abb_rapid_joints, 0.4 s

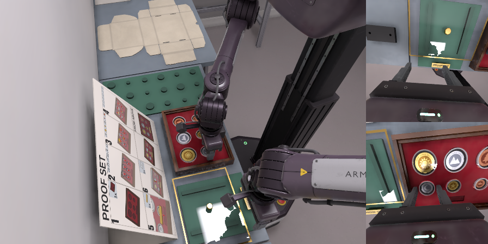R joints 3 -1 -49 78 -9 -81 66, 326 67 37, 0 0 -100, -15 -99 0, 49. L joints 74 66 -123 110 -45 -21 118, 314 308 99, 0 -1 -100, -15 -99 0, 81. Torso joints 942. Base. Camera 562 462 822, -21 -55 -81, -93 37 -1
T_ROB_R: MoveAbsJ [2.8,-1.1,-48.5,78.2,-8.9,-80.6,65.8], vmax, fine, tool0;
T_ROB_R: g_MoveTo 49.1;
T_ROB_L: MoveAbsJ [73.7,66.3,-123.2,109.9,-44.9,-21.0,118.3], vmax, fine, tool0;
T_ROB_L: g_MoveTo 81.0;
Set_torso [942.0];
Set_base [0.0,0.0,0.0];

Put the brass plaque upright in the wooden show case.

T_ROB_R: MoveAbsJ [1.4,0.1,-46.4,85.0,-15.2,-85.6,70.1], vmax, fine, tool0;
T_ROB_L: MoveAbsJ [67.8,60.3,-123.4,109.6,-41.0,-26.0,122.2], vmax, fine, tool0;
Set_base [0.0,0.1,0.0];
